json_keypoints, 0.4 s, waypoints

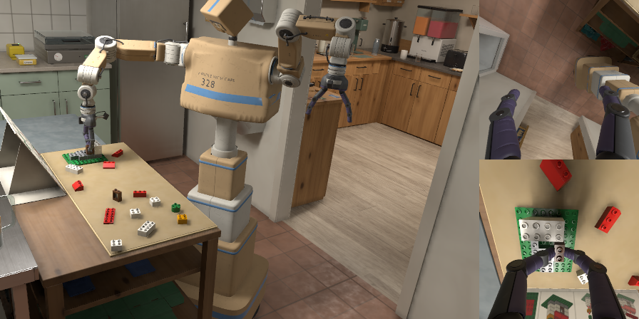R 391 -465 77, 1 1 -100, 56 83 1, 8, tips 0 -12 144, 0 12 146. L 299 502 382, 0 0 -100, 0 -100 0, 126, tips 0 75 146, 0 -74 147. Base. Camera 1877 733 831, -87 -30 -38, -36 93 9
{"right": {"points": [389.4, -466.4, 197.4, 382.9, -476.9, 77.2, 398.7, -453.7, 77.6], "thumb": [0.0, -12.4, 144.1], "index": [0.0, 12.3, 145.8]}, "left": {"points": [299.7, 501.9, 502.5, 299.5, 428.7, 382.6, 299.5, 574.8, 382.4], "thumb": [0.0, 74.5, 146.0], "index": [0.0, -74.1, 146.5]}, "base": [0.0, 0.0, 0.000]}

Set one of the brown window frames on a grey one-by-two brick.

{"right": {"points": [389.5, -466.8, 197.0, 384.7, -473.9, 76.9, 395.9, -457.4, 77.2], "thumb": [0.0, 15.2, 127.8], "index": [0.0, -31.2, 115.1]}, "left": {"points": [300.5, 499.9, 503.3, 300.3, 426.9, 383.3, 300.4, 573.0, 383.3]}, "base": [-0.1, -0.2, 0.000]}
